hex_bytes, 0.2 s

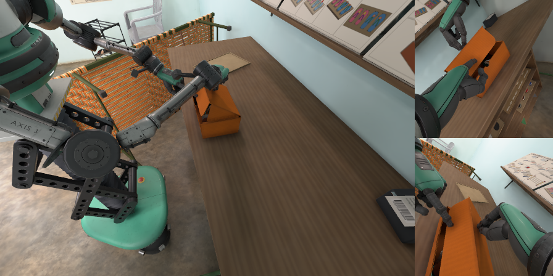R 9 411 624, 8 94 34, 19 -34 92, 0, tips 15 45 123, 24 49 125, 6 48 124, -10 41 62, -21 40 56. L -144 490 671, 19 98 -8, -92 21 33, 0, tips 38 -83 86, 26 -143 98, 5 -41 64, -10 -38 58, -21 -37 55. Base. Camera 1369, -3 75 66, 100 4 0

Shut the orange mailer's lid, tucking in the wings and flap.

81A7ED8137FE7F581BFFF8017F380D8008008008008008008008008008008008007C27EA837814806827FFF8008008007FE7E87EB800800800800800800800800800800800800
